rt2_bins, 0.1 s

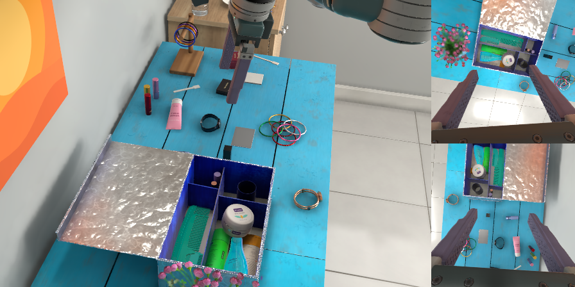R 344 -4 521, 1 41 -91, 100 0 1, 80. L 243 311 515, 18 -5 -98, 32 -94 11, 80. Camera 134 1084 1041, 12 -75 -65, -98 -19 4

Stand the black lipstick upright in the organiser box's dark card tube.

0 128 128 128 128 128 128 0 131 127 126 125 128 132 0
